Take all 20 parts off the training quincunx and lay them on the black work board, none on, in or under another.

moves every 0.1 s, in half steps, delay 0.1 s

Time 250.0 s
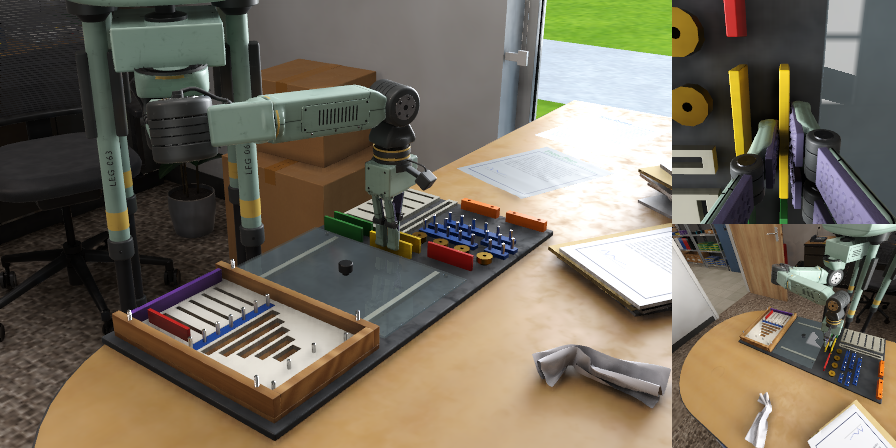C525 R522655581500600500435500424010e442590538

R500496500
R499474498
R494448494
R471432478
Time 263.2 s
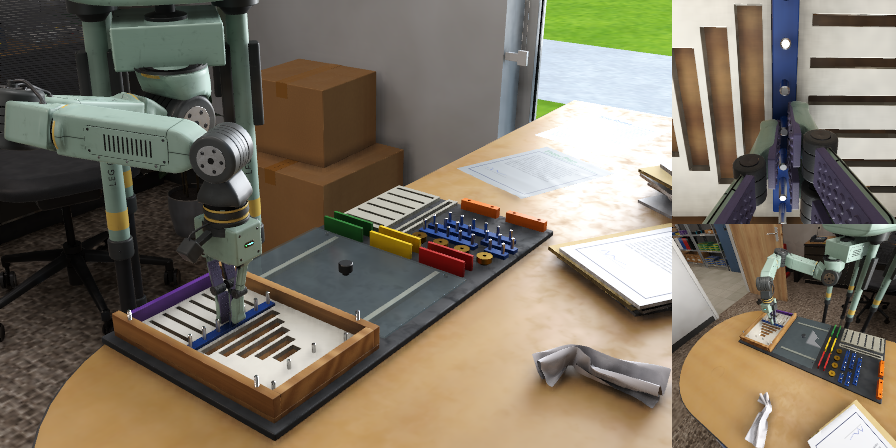C525 R459651515500600500423500564004e376588550

R500450500
R500446500
R500464500
hold
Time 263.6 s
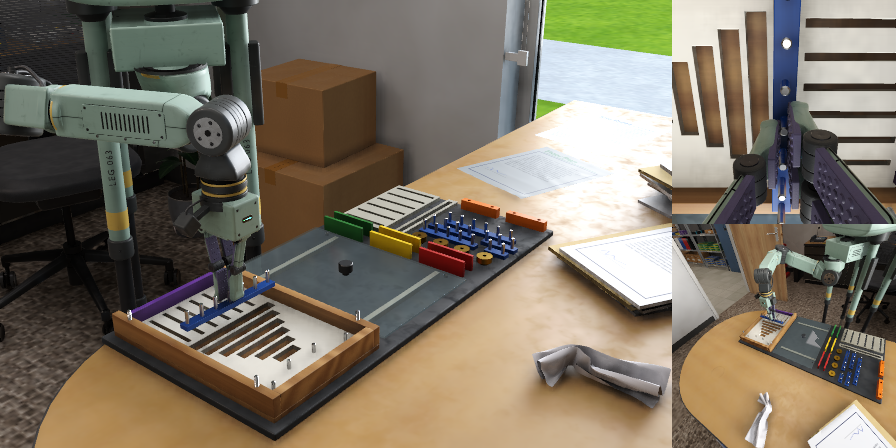C525 R459641515500600500424500565004e377583551

hold
hold
R521492516498496501500
R543488535500490500500
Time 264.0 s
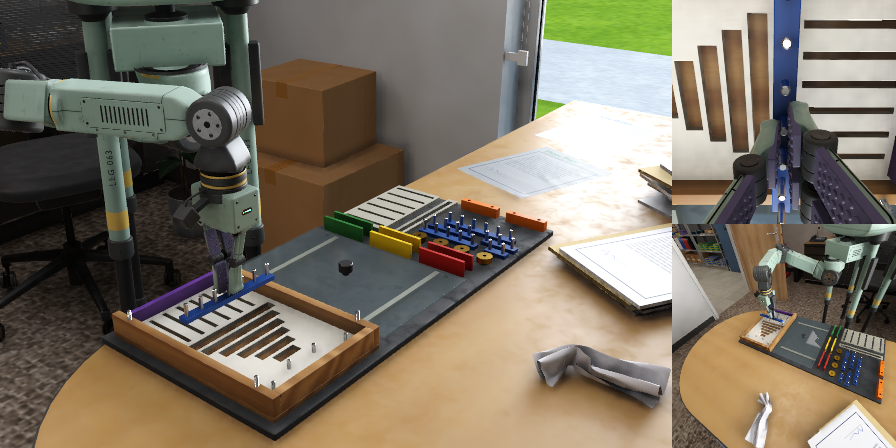C525 R459640515500600501424500565004e377582552

R565490552500478500500
R582494566500466500500
R595498577500458500500
R597500580500454500500e572504465
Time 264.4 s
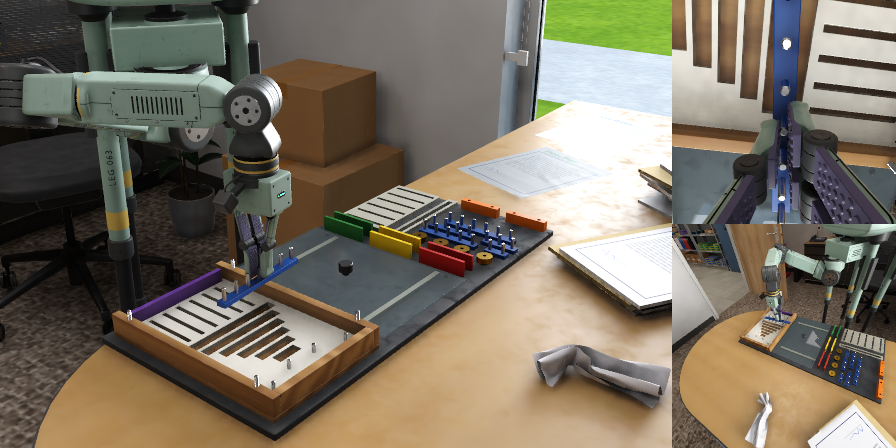C525 R472638525499600500415500552004e385580548

R597500580501450497500
R599500579501450497500
R598500577502452499500
R600500581500450500500
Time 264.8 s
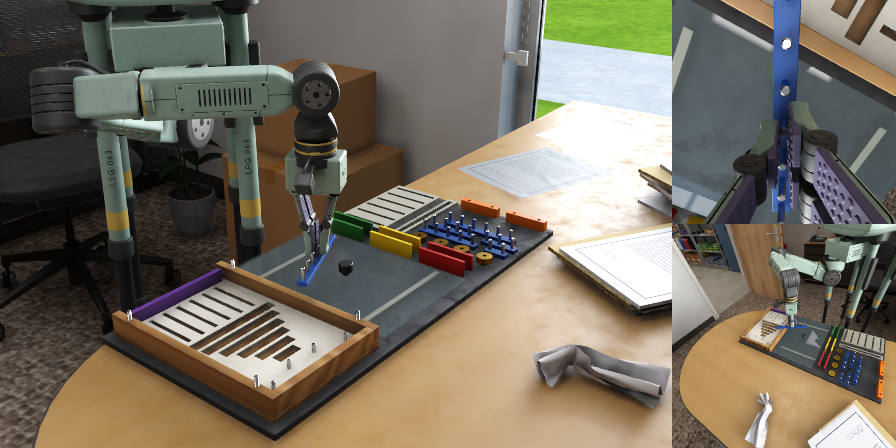C525 R493638543500600500402500519004e403580541

R600498581500450500500
R599498579501450497500
R596500578501452497500
R596500578501452497500e613514508
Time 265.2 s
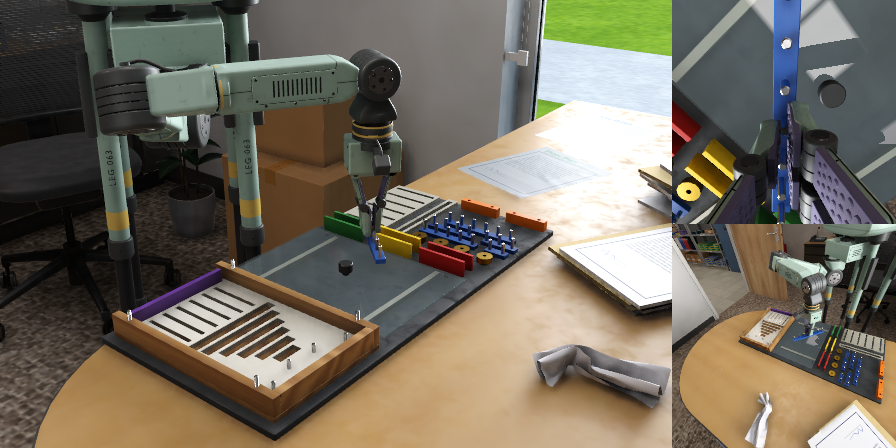C525 R515638561499600500402499481004e427580539

R600500581500450500500e618516517
R599500579500450500500
R595500577499454498500
R599500579501454497500
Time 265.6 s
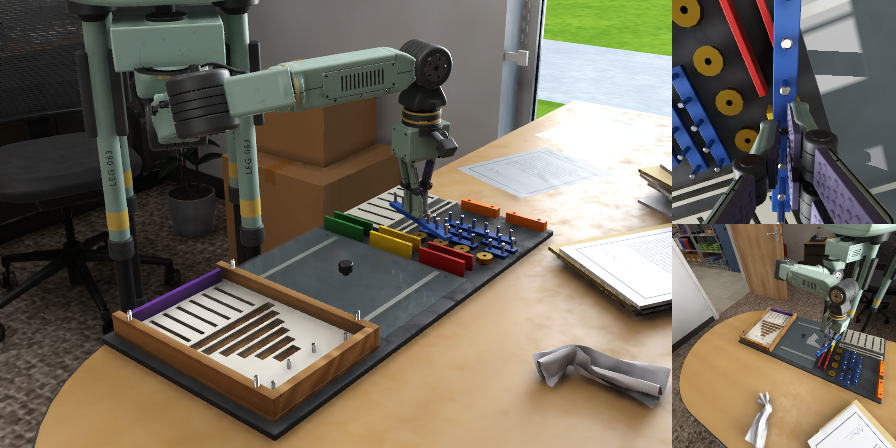C525 R536638578499600500415499447004e453582543

R599502579501460497500
R598506577501470497500
R590522572499482498500
R577544562
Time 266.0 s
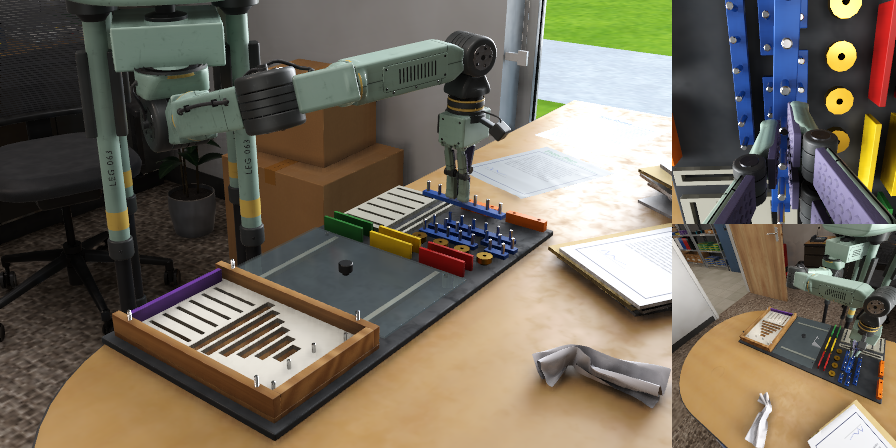C525 R557638595499600500435500424004e476585555

R548562535
R519568512501500497500
R503558498
R498540497
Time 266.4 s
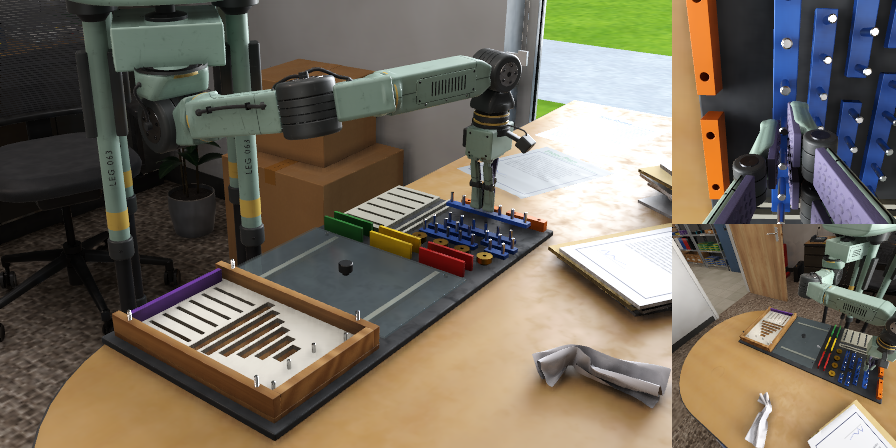C525 R568650605499600500438499422004e488591563

R498518497
hold
hold
R500502500500500500514
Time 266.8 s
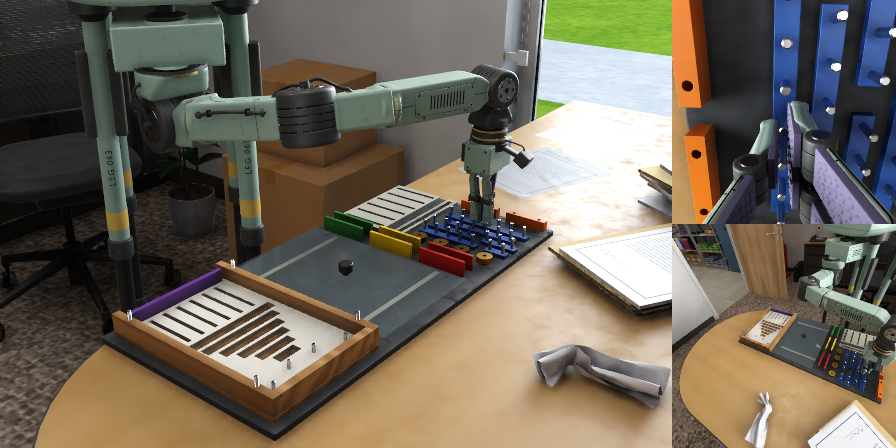C525 R567655604500600500437500422004e488593562

R500502500500500500506
hold
hold
R500484500
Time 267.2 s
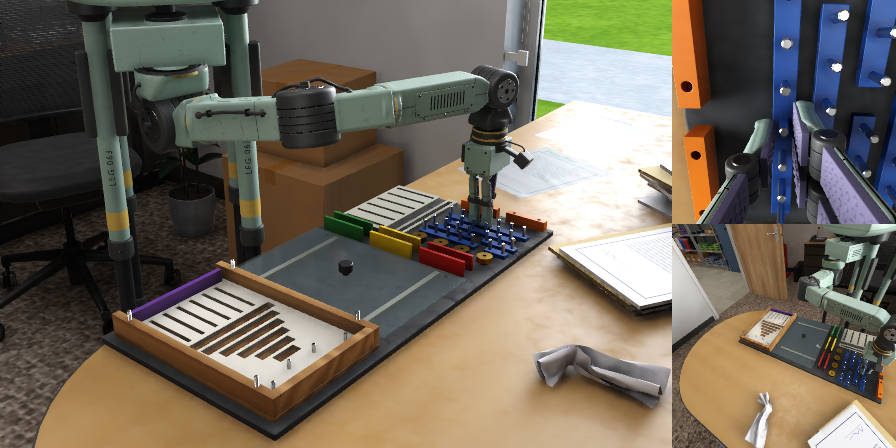C525 R567655604500600500437500422012e488594562

R500458500
R483438491500504500500
R453430474500510500500
R425442458500520500500
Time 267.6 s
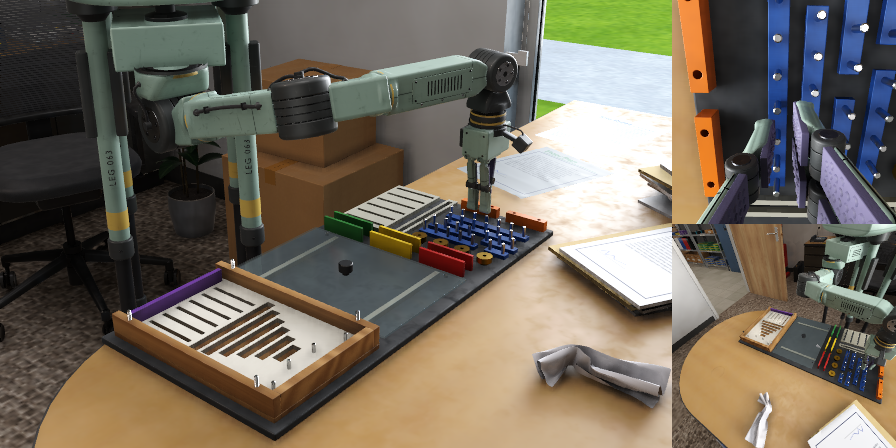C525 R565646603500600500436500423012e486590562

R403468448500532500500e409476439
R390490441501540502500
R387498441501544502500
R387500441501546502500
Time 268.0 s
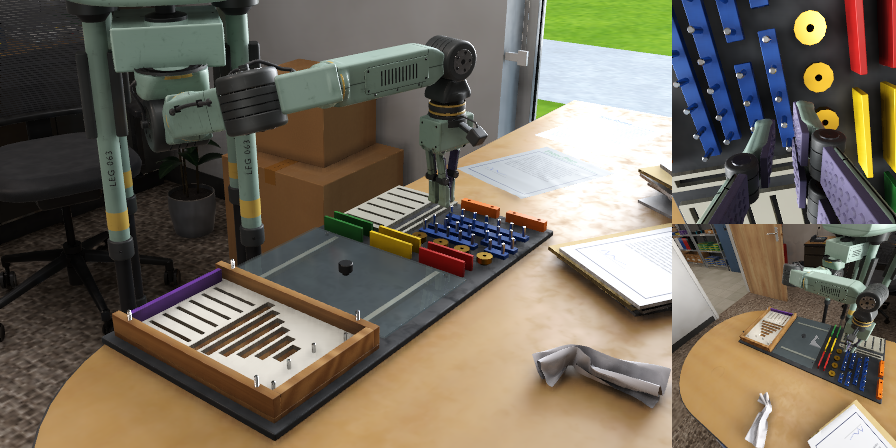C525 R544640591501600500419501441012e467583549

R387502441501546502500
R386502439502548503500e379500466
R384500440500548504500e380524468
R387500441499546503500e377526479
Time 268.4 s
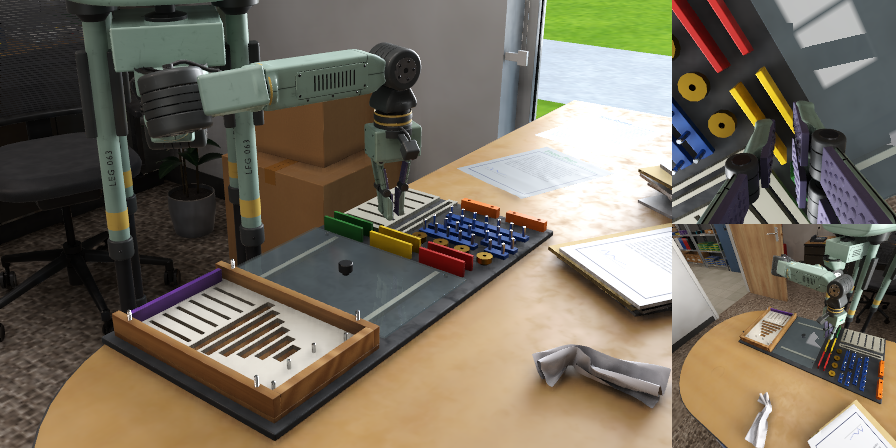C525 R519639578501600500404501473012e441581540

R386502439501548502500e370512495
R387502441501548502500e368504507
R384500440501548502500e364502521
R387500441501546502500e368504532
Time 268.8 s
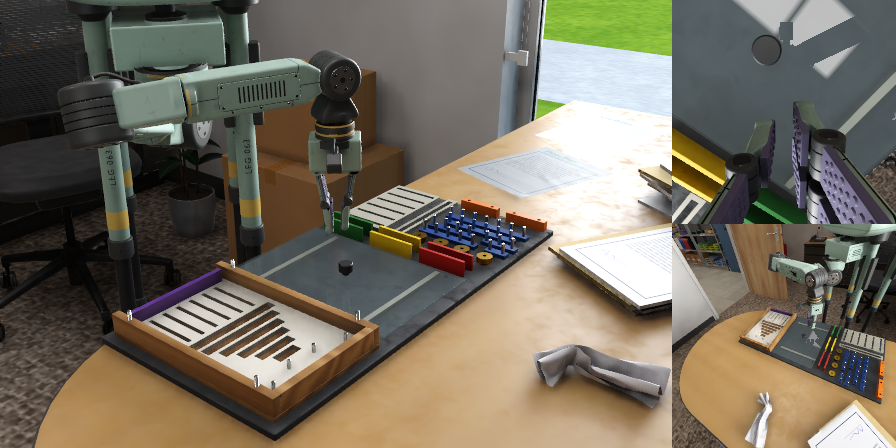C525 R495640565501600500400501507012e412584538

R386500439501548502500e372508542
R386502439499546503500e378510550
R384502440499548503500e384510560
R388500442501544502500e395500570
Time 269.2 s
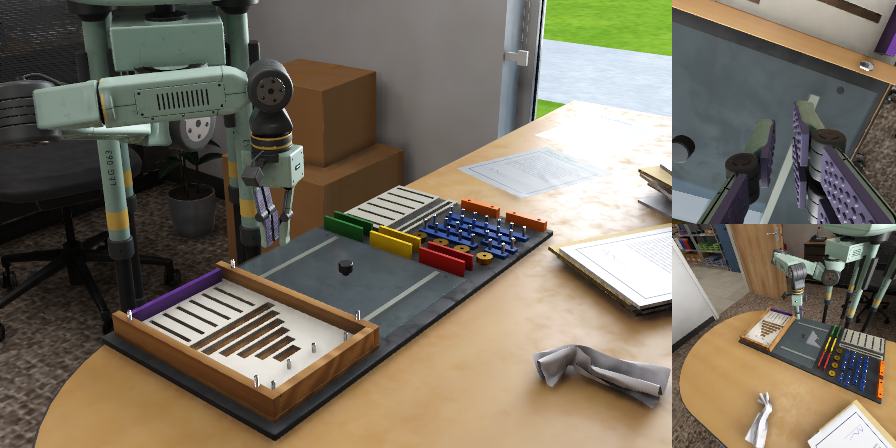C525 R471640552501600500409501541012e383586546

R387500441501538502500e403496577
R392502440499528503500e418506570
R399504445499518503500
R417510456
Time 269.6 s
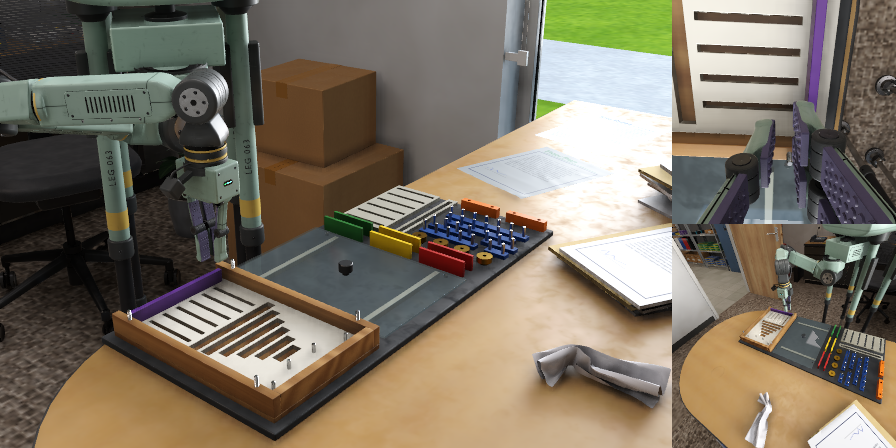C525 R447640539500600500422500563012e362587562

R437516467500504500500
R463516480
R483508491
R496502498
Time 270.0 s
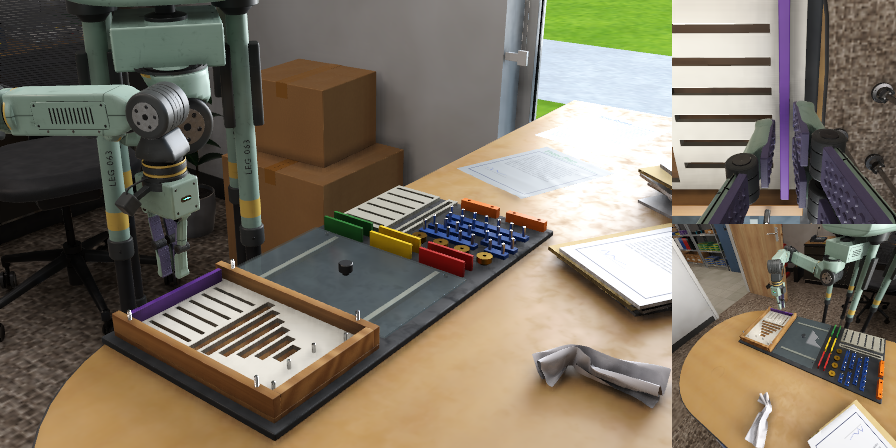C525 R436643533501600501424500565012e353592570

hold
hold
R502516499498498501504
R502534499
R500540500500500500500
